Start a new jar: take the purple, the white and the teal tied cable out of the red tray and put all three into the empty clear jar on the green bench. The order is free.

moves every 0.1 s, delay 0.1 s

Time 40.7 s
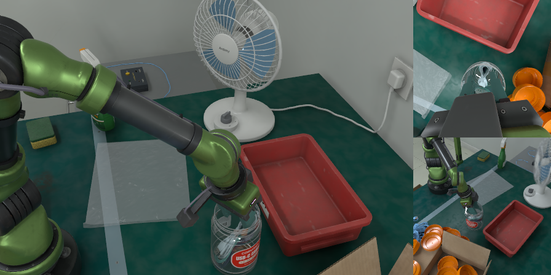C539 R517654380521594525576501435036e441557360

R497477497
R496468495499500500500
R498463496497500500540
R504459500494500499540
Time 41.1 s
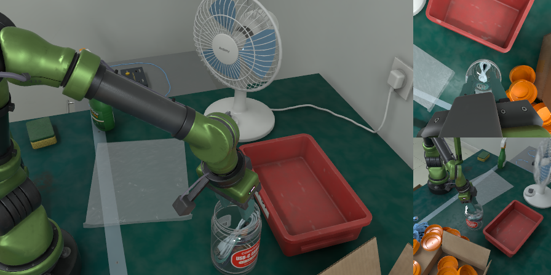C539 R516644379521595524576500435036e436555362

R510458507491501499540
R519465516490502499540
R525473522490501499535
R524482521492501499500
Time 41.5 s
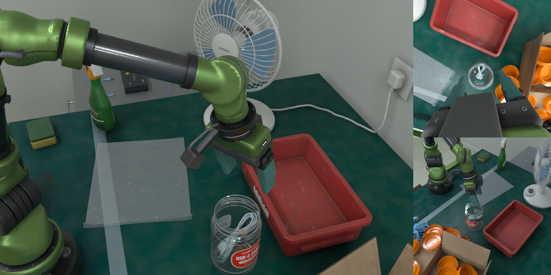C539 R522628383522597512575490435080e433554366

R518489516494501498500
R510495509
hold
R500500500500500500500
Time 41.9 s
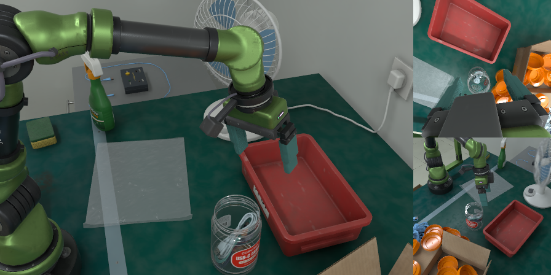C539 R528623388524597504574484435094e440556366

hold
hold
hold
hold
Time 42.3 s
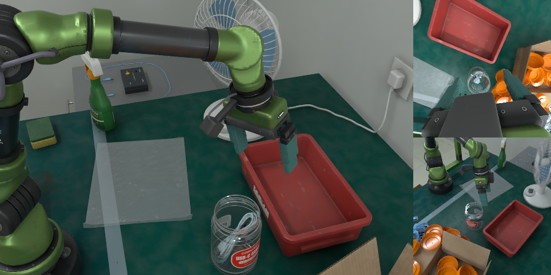C539 R528623388524597504574484435094e440556366

hold
hold
hold
hold
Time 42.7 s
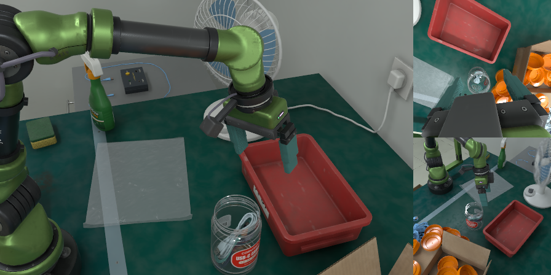C539 R528623388524597504574484435094e440556366

done
